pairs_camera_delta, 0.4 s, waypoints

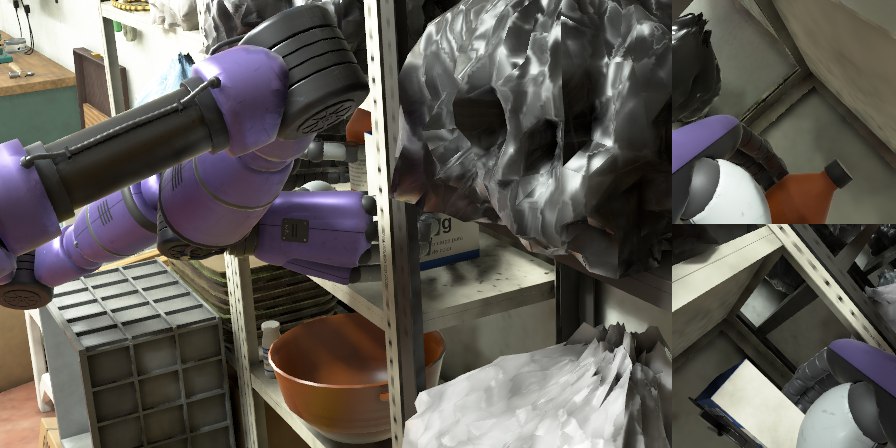R 102 -29 1716, 71 -10 70, 71 16 -69, 65, tips 26 35 218, 36 127 220, 7 126 219, -22 121 213, -48 125 191. L 55 -145 2001, 100 3 -4, -4 30 -95, 77, tips 25 -28 218, 37 -130 220, 7 -132 220, -22 -132 213, -48 -128 191. Camera 614, -7 -95 -31

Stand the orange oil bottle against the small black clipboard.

R: position x=+0 y=+0 z=+1 rotation rx=+0.0 ry=-0.3 rz=-0.1 grip=-15 thumb thumb_x=-1 thumb_y=+10 thumb_z=-1 index index_x=+1 index_y=-7 index_z=-1 middle middle_x=+0 middle_y=-3 middle_z=-1 ring ring_x=+0 ring_y=-2 ring_z=+0 little little_x=+0 little_y=+0 little_z=+0 | L: position x=+1 y=+15 z=-53 rotation rx=+1.5 ry=+16.1 rz=+5.4 grip=-15 thumb thumb_x=+4 thumb_y=-24 thumb_z=-3 index index_x=+0 index_y=+13 index_z=-2 middle middle_x=+1 middle_y=+9 middle_z=-2 ring ring_x=+1 ring_y=+4 ring_z=-1 little little_x=+0 little_y=+0 little_z=+0
